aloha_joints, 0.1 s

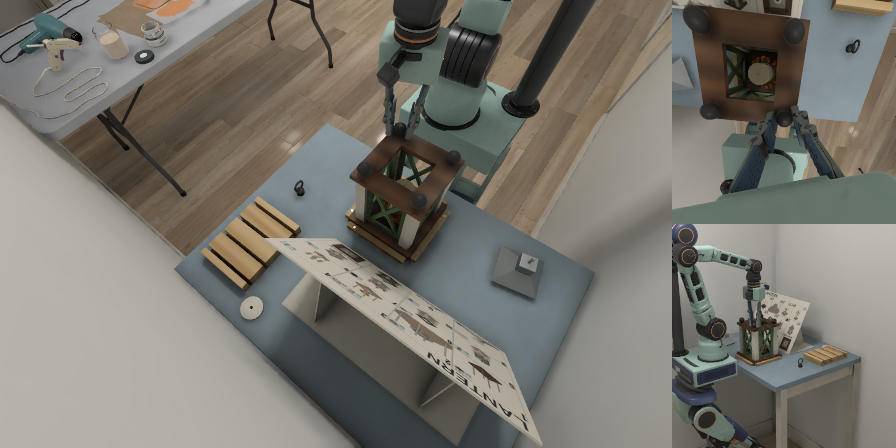R joints -6 -23 -7 132 -3 70 159, 265 -12 220, 1 0 -100, 36 -93 0, 26. Torso joints 284. Base. Camera 692 203 698, -33 -33 -88, -63 78 -6
[-0.101, -0.405, -0.114, 2.309, -0.045, 1.228, 2.782, 0.19, 0.284, 0.000, 0.000, 0.000]

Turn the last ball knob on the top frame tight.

[-0.088, -0.407, -0.104, 2.311, -0.047, 1.235, 2.883, 0.00, 0.284, 0.000, 0.000, 0.000]
